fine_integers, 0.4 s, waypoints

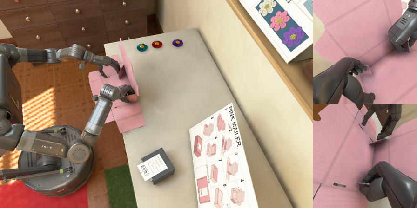R 609 -86 817, 33 -22 -92, 33 94 -10, 0, tips 15 36 123, 18 47 123, 4 49 123, -12 50 121, -27 50 109. L 568 104 846, 25 -22 -94, -95 15 -28, 65, tips 15 -6 124, 21 -86 126, 4 -88 125, -12 -89 122, -28 -90 109. Base. Camera 514 -781 1878, 19 49 -85, 94 -35 1
60884,-8647,81652,4372,27302,-2321,0,1474,3618,12311,1838,4747,12256,381,4913,12270,-1210,5022,12088,-2741,4988,10922,56785,10374,84609,-19567,23388,-5077,6537,1541,-634,12398,2115,-8566,12593,389,-8778,12523,-1237,-8857,12159,-2754,-9040,10880,0,0,0

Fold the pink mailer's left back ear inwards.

60785,-9024,79613,4416,27547,-2563,0,1947,6676,10851,1987,3657,11754,433,4448,12085,-1166,4752,11965,-2718,4967,10914,59136,7969,84143,-19503,21724,-5736,6525,1541,-780,12397,2112,-8727,12590,381,-8618,12524,-1238,-8698,12159,-2751,-8898,10893,-14,-11,-4
